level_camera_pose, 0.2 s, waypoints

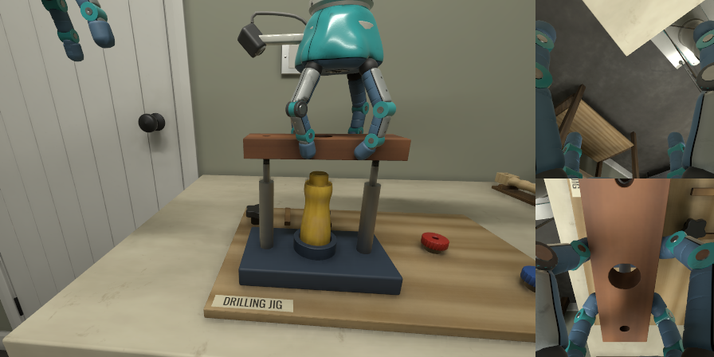R 71 44 270, 1 100 0, 77 -1 64, 61, tips 0 -37 122, 37 0 122, 0 37 122, -37 0 122. L -213 -57 227, 0 100 0, 100 0 5, 126, tips 0 73 123, 73 0 123, 0 -73 123, -73 0 123. Base. Camera 214, 0 30 96, 100 0 0
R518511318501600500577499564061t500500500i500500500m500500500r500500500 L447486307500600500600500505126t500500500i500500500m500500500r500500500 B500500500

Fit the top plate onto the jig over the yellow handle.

R518511318501600500577499564046t500531487i457500477m500457477r544500477
